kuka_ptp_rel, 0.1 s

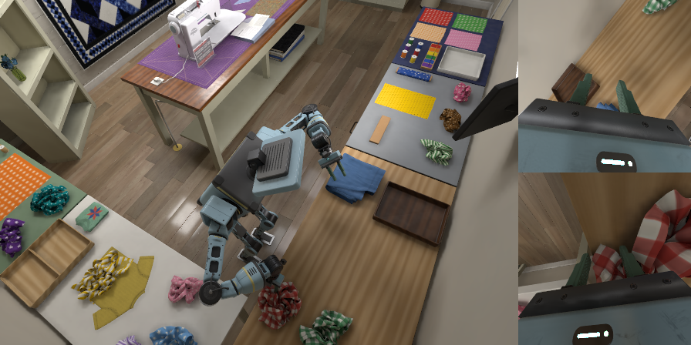R joints 112 71 -100 131 -110 91 -29, 376 -358 17, 1 -25 -97, 100 2 1, 53. L joints 115 78 -60 140 74 -57 -5, 472 232 304, 75 -43 -50, -66 -43 -61, 45. Torso joints 374. Base. Camera 609 -642 1576, -34 46 -82, 87 49 -8

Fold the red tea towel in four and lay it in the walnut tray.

; hold
